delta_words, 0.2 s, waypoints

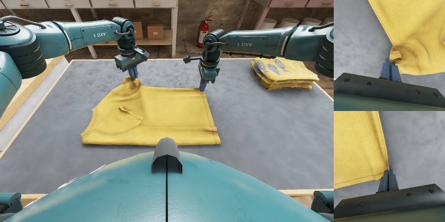R 160 420 464, 0 100 0, 0 0 100, 2. L -149 398 504, 0 100 -1, -69 0 -72, 3. Base. Head 0 52. Camera 1282, 0 79 62, 100 0 0

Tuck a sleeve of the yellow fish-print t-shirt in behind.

R close 2 L down 1 away 6 tipaway 1 ccw 3 close 3
